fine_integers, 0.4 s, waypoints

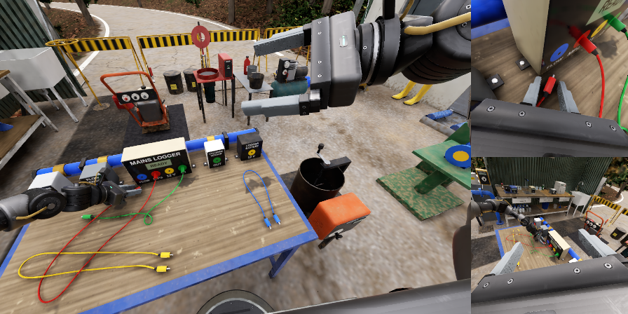R 390 -77 546, 41 87 -28, 87 -29 39, 110. L 605 370 17, 57 -44 -69, -61 -79 0, 33. Base. Head -7 45. Camera 131 -10 640, 70 -9 -71, -13 -99 0
38987,-7679,54601,-15941,-15514,-15690,11000,60534,37022,1681,25324,-8690,10873,3343,0,0,0,-1282,7875

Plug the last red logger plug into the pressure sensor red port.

38985,-7681,54603,-15940,-15513,-15693,11000,60543,37030,1656,25324,-8691,10874,43,-1,0,-2,-1282,7875
